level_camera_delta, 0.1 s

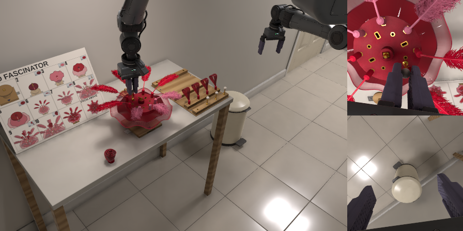R 544 741 1474, 0 100 0, -97 0 -23, 94. L -127 712 1018, 0 100 1, -89 1 -47, 14. Base. Camera 1703, 3 63 77, 100 -5 0

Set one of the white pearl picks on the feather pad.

R500500500 L500503501499500499499 B500500500
